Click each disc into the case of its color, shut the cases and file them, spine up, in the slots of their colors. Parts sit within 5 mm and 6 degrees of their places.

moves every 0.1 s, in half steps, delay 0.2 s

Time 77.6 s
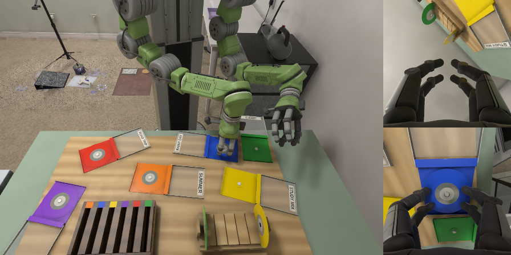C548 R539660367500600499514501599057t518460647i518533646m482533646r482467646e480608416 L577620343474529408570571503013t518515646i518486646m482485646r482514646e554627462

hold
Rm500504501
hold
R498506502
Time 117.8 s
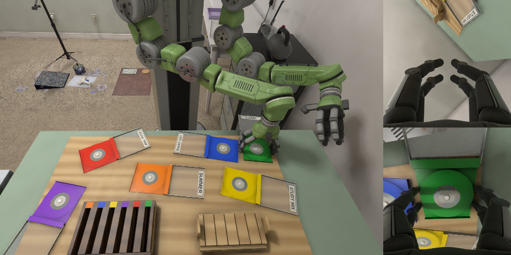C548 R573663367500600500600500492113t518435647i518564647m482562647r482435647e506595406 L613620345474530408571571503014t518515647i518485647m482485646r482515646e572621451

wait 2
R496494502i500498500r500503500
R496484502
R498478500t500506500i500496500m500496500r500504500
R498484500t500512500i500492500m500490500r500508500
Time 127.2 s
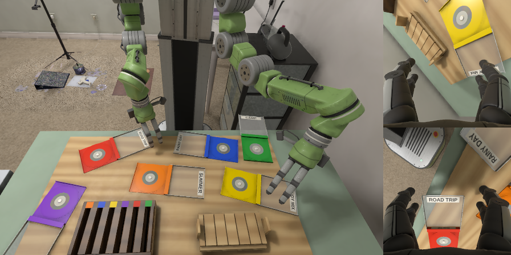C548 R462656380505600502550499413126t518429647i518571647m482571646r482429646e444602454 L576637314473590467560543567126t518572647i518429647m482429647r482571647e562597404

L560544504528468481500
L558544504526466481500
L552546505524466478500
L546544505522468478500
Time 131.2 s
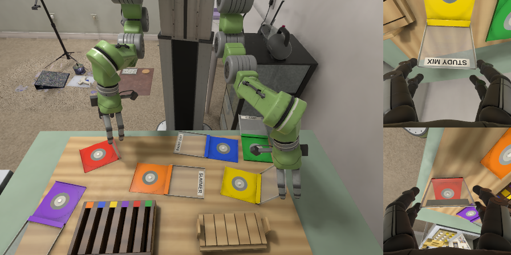C548 R430636364485599492549500413106t518437648i518559648m482565646r482436646e442600442 L575634322539591489526501597114t518565647i518435646m482441648r482558647e544597403

R435536465510500479500 L440502518502500502500t500496501i500504501m500501500r500499500
R445546470510500479500 L440510518502500504500r500498500
R452550475510500479500 L442516516501500506500t500495501i500505501m500503500r500497500
R464552482510500479500e479498472 L446524517501500506500i500506501e483512508
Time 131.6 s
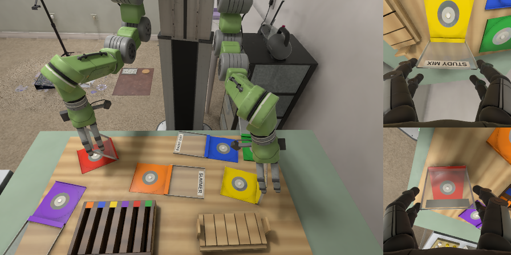C548 R416643356500600500549500413106t518437648i518559648m482565646r482436646e434597429 L562634325539592489526501597114t518564647i518435647m482441648r482558647e539597407

R475550487510500481500 L450530517503498506500t500496501i500505501
R483544492508500485500 L454538517503498506500m500499500r500501500
R488538495505500488500 L458542516501498508500t500498500i500505501
R494528497503500492500 L464546516501498508500i500504501m500498500r500502500
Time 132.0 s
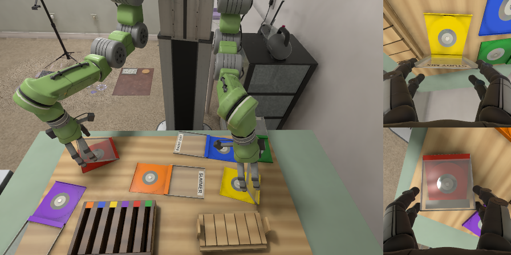C548 R410653353514599508549500413106t518437648i518559648m482565646r482436646e427596421 L551641329535593491525500597114t518564647i518434646m482443648r482556647e536599410

R498516500503500494500 L470548515503498508500r500502500
L477548514503500508500m500498500
L483544510501500506500t500499501i500504501
L489538507502500504500r500501500
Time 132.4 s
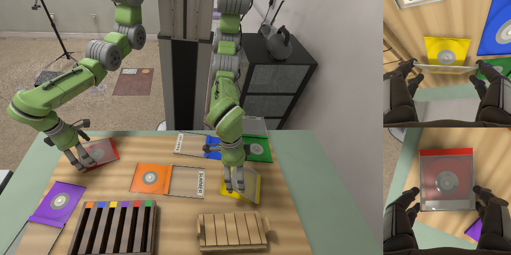C548 R409658352519598511549500413106t518437648i518559648m482565646r482436646e425597418 L544650331530595492524500597114t518564647i518434646m482441648r482557647e535602412

L493532505502498504500
R502500500 L498518504t500495501i500506501m500503500r500498500
L502504502500500502500r500497500
L502500502t500494500i500507501m500504500r500496500
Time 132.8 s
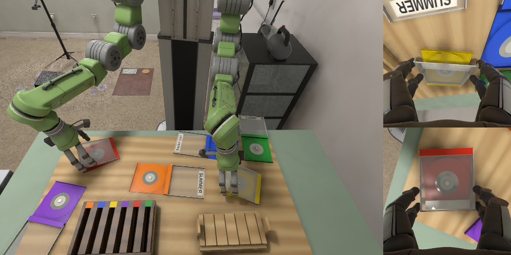C548 R409658352518598510549500413106t518437648i518559648m482565646r482436646e425597418 L542658332527596494523500597115t518565647i518434646m482440648r482558647e535605413

hold
Lt500496500i500506501m500501500r500499500
Lt500497500i500505501
R502498502 Lt500498501m500500499r500501500
R504498502 L502500502
Li500504501m500499500r500501500
Lt500498500
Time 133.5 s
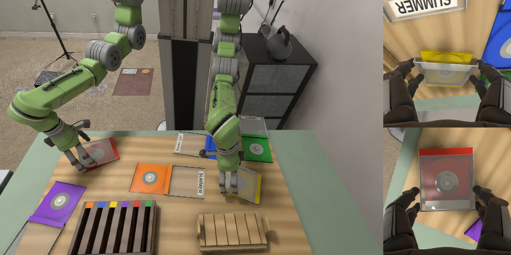C548 R409658352518598510549500413106t518437648i518559648m482565646r482436646e425597418 L542658332527596493524500597114t519564647i518434646m482442647r482557647e535605413

Lm500499500
Lr500501500
Ri500501500m500494502r500506502 L502498504m500499500
Rt500497499i500505499m500498501r500501501 L501498510500498500500
R502500502t500494499i500509499m500503501r500496501 L501500512500496500500t500499500i500502501
Rt500493499i500510499m500505500r500495500 Lt500501500i500501500m500501500r500499500
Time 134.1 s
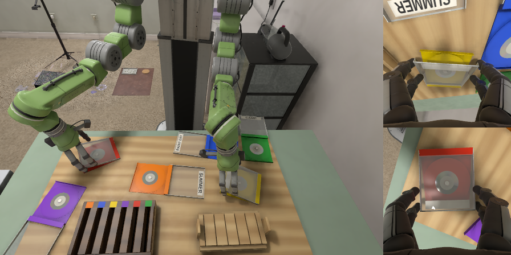C548 R409658352518598510549500413107t518437648i518560648m482565647r482435647e425597418 L542658333527596493523500597114t519564646i518434646m482440647r482558647e535605414

R500500502r500495500 Li500499500m500499500r500501500
Lt500502500i500499500r500502500
Rr500499500 Lt500503500i500498500m500497500r500503500
Lt500503500i500497500m500497500r500503500
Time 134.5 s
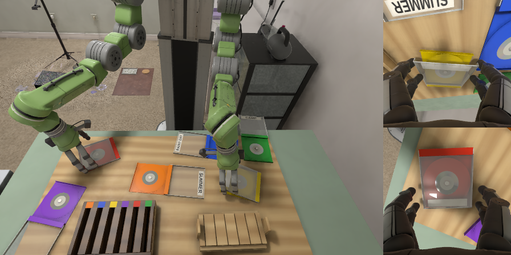C548 R409658352518598510549500413124t518430647i518570647m482570647r482429647e425597418 L542658334527596494522500598117t519565646i518432645m482439647r482559647e535605414

Rr500501500 Lt500505500i500495501m500492500r500509500
Lt500503500i500498501r500509500
Lt500501500i500501501m500495500
hold
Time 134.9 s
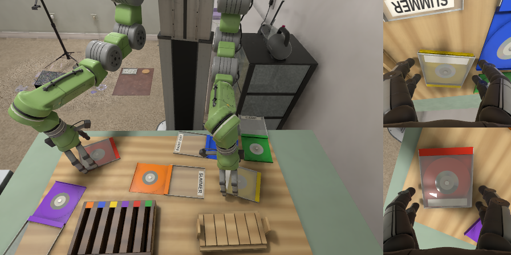C548 R409658352518598510549500413125t518430647i518570647m482570647r482430647e425597418 L542658334527596494522500598126t519571646i518427646m482432647r482568647e535605414

L500500502
Li500501500
R502500502t500506500i500495500m500495500r500505500 L500500502
R502500502498500502500t500511500i500490500m500490500r500511500
R502500502498500504500t500511500i500489500m500489500r500511500 Lt500493500i500505500m500505500r500495500
R502498502498500504500t500508500i500490500m500490500r500511500 L502500500500502502500t500487500i500511500m500510499r500490499
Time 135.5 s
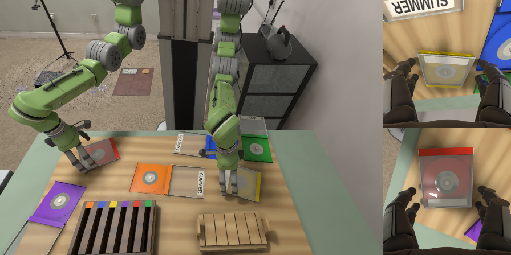C548 R409658352518598510549500413113t518436647i518565647m482564647r482436647e425597419 L542659334527596494522500598124t519570646i518430647m482430647r482570647e535605414

R502500504498500504500t500505500i500490500m500490500r500509500 L502498500500502504500i500512500m500511499r500489499
R502500502498500504500t500504500i500496500m500496500r500504500 L502498500502502504500t500493500i500512500m500511500r500489500
R502500502498500504500t500506500i500497500m500496500r500504500 L504498500502504504500t500495500i500505500m500505500r500495500
R502500502498500504500t500497500i500498500 L504498500502504504500t500496500i500505500m500506500r500494500
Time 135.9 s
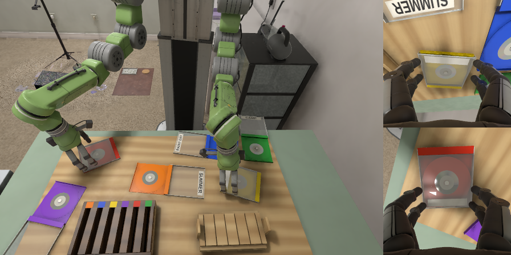C548 R410658352515599508549500413092t518445647i518553647m482553647r482447647e426599420 L542659334525597494523500597098t519557646i518443647m482443646r482558646e536605414

R502498502498498504500t500501500i500490500m500490500r500510500 L502498500500502504500t500495500i500499500m500505500r500495500
R502498502498498504500t500502500i500498500m500499500r500501500 L502496500500502504500t500503500i500504500
R502502502t500505500i500497500m500497500r500503500 L502498502502504504500t500498500i500512500m500510500r500490500
R502510502i500503500m500503500r500496500 L502498502502502504500i500503500m500501500r500499500
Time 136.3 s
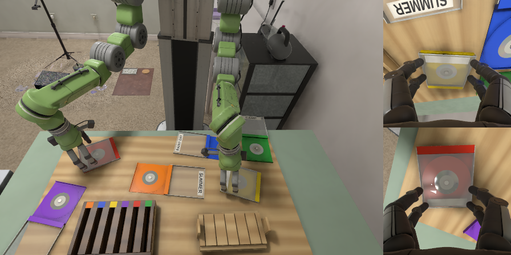C548 R410658352512599507550500413085t518447647i518547647m482547647r482453647e427600421 L542658333522597494526500597091t519553647i518446647m482449647r482552647e536605414

R500514502 L502502500t500496500i500503500m500504500r500496500
R500520502m500503500 L500508500i500496500m500496500r500503500
R500528504r500497500 L500516500i500498500m500497500
R500534504m500504500r500497500 L498520500500502500500i500498500r500503500
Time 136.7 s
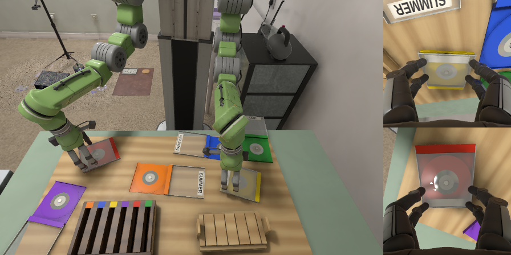C548 R410660352511599506549500413084t518450647i518550647m482548647r482451647e427600421 L543659333520598494526500596083t519550647i518452647m482453647r482547647e537605413

R500532504m500505499 L498524502i500497500
L498526500
R500520504m500506500r500497501 L498530500i500497500
R500500504 L498530502
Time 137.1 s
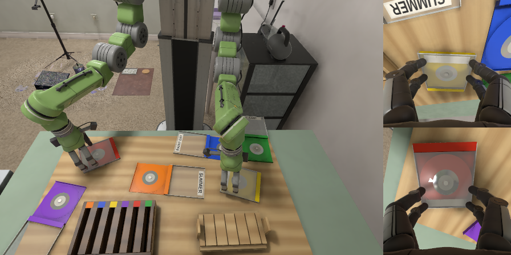C548 R410661352510599505549500413084t518450647i518550647m482548646r482451645e427601421 L543660333519598493527501596083t518551646i518452646m482450647r482550647e537606413

R506480505t500495500i500505500m500510501r500491502 L498520502i500495501
R512462505t500492499i500508499m500513500r500487500 L500500504t500498501
R514460505m500506500r500493500 L514480501t500502501i500488501m500496500r500505500
Rt500496500m500501500r500498500 L541460494t500507500i500484500m500492500r500508500
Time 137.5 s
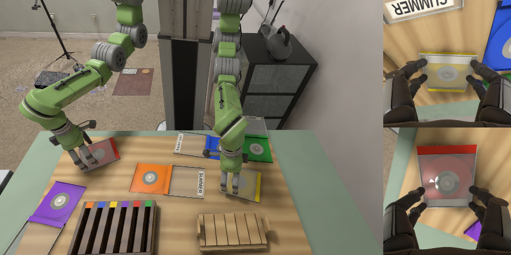C548 R411657353512599506549500413093t518446647i518554647m482559647r482443647e428599422 L542660333519598494527501596084t518551646i518452646m482450647r482550647e537606413

R503492506i500502500m500497500r500502500 L545458492i500492500
L522478498i500499500
Lr500502500
L500498502
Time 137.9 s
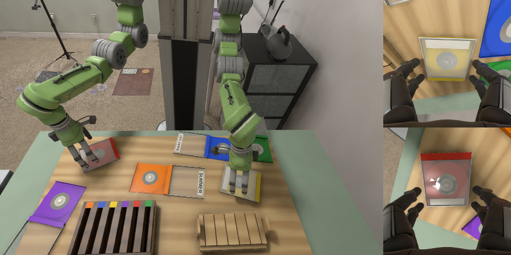C548 R412654353512599507549500413101t518442647i518558646m482559646r482441647e428598423 L549654331520598494527500596103t518558647i518439647m482443647r482557647e539603411

hold
R484492502495500506500t500494500i500506500m500505500r500494500 L485492511502504502500t500505500i500497500m500495500r500505500
R453478503489498513500t500489500i500511500m500511500r500489500 L455480528504512504500t500510500i500491500m500489500r500510500
R421474504484494518500t500489500i500512500m500512500r500488500 L427476545505518507500t500512500i500488500m500488500r500512500
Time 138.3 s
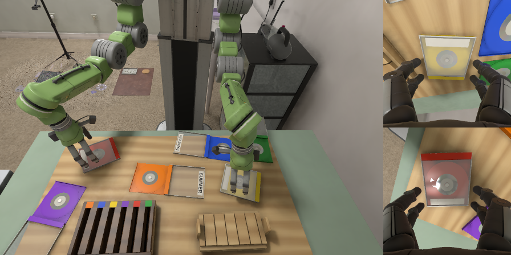C548 R410654353510599506549500413104t518440647i518560647m482560646r482440647e428598423 L548653332519598495528500596103t518559647i518440647m482441647r482559647e539603412

R397480506484494520500 L406482557507520507500
R387488507484494520500 L395490560507520507500
R385492505486494523500t500499500 L393496560507518509500m500499500
R383494504486494523500e486510503 L393500562507518509500e479500530
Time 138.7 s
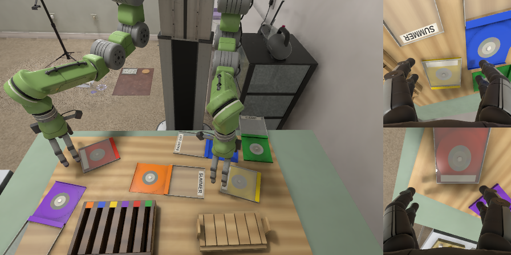C548 R390650354497600494553497415126t518429647i518572646m482572646r482428647e424601426 L529650343514599496542498591126t518571647i518428647m482429647r482571647e534601420

R383496504484494522500e483500504 L393502564507518509500e477510526
R385498505484496522500e485498509 L395504564507518509500e478510522
R383500504486496523500 L395506562507518509500
R383502504486494523500 L393508562505520509500
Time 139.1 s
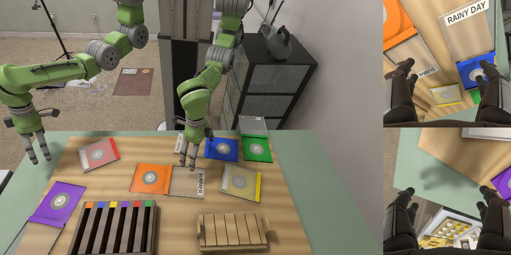C548 R364649354482597483557496418126t518428647i518572647m482572646r482428647e418601428 L506650355508600498553497585126t518571647i518428647m482429647r482571647e530602427

R385506505486494523500 L393510562505520511500
R385508505485496525500 L395514564505520511500
R385512505485496525500 L395516562505520511500
R399516504485494525500 L408520555505518511500
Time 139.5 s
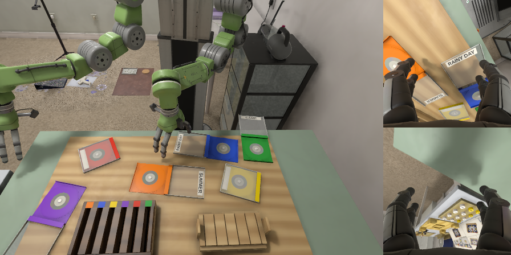C548 R339650354468591473561498421126t518428647i518572647m482572646r482428647e409603428 L483652368503600501565498576126t518571647i518428647m482429647r482571647e525602431

R423522504486496523500 L432526541505516509500
R453520503490498517500 L457522526503514506500
R484508502495498510500 L483510512
hold
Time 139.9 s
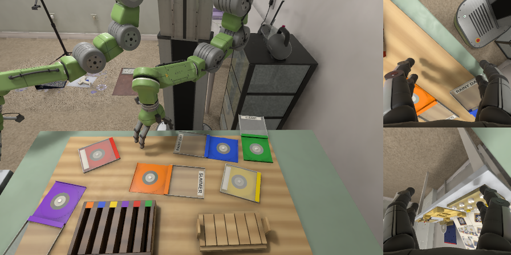C548 R321655355457583465563500423126t518428647i518572647m482572646r482428647e404607430 L467657377498600504574499567126t518571647i518428647m482429647r482571647e521603431

hold
L502500502500500502500
hold
hold
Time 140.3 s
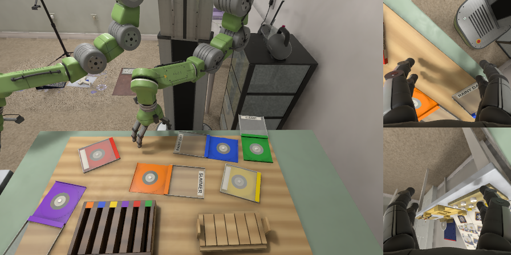C548 R321654355456582464564500423126t518428647i518572647m482572646r482428647e405607430 L467657378497600504575500566126t518571647i518428647m482429647r482571647e521604432

B501498505
B502491519
L502498500 B504482537
R498502500 B506474551
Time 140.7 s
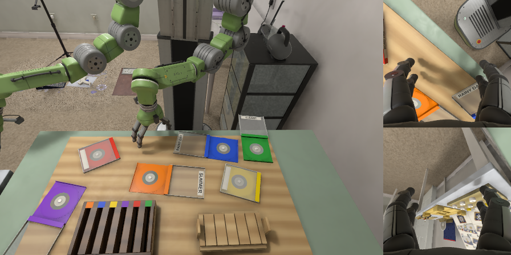C548 R322654351456582463565500424126t518428647i518572647m482572646r482428647e404607428 L468657377497600504573500568126t518571647i518428647m482429647r482571647e521604432

B508471558
B508472555
B506478545
B503487528
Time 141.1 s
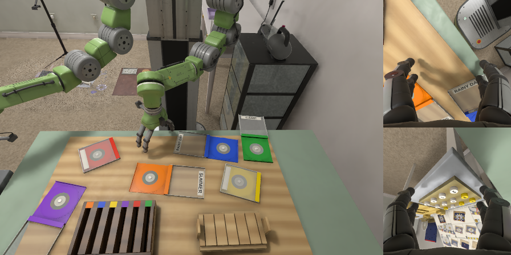C548 R332655323463582456577500436126t518428647i518572647m482572646r482428647e402607412 L472657372496600503561500579126t518571647i518428647m482429647r482571647e516604435

B501494514
B500493516
B500485531
B500476549
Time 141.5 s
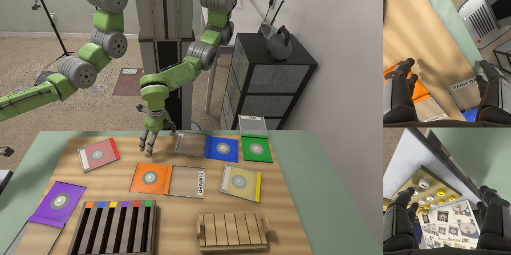C548 R339654313466582454581501441126t518428647i518572647m482572646r482428647e402607407 L475657371496600503556500583126t518571647i518428647m482429647r482571647e514604437

B501471557
B501471557
B501475549
B500484534
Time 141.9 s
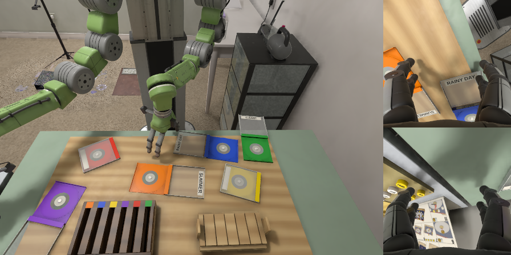C548 R354655291474582449589500454126t518428647i518572647m482572646r482428647e402607393 L480657370496600502542500591126t518571647i518428647m482429647r482571647e509604441

B500493516
B499495513
B497488526
B495478545
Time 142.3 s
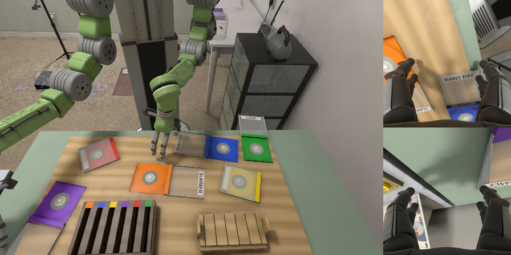C548 R364655282477582448592501461126t518428647i518572647m482572646r482428647e404607388 L483657370495600502536500593126t518571647i518428647m482429647r482571647e506604443

B494472556
B494471558
B494474552
B496481538
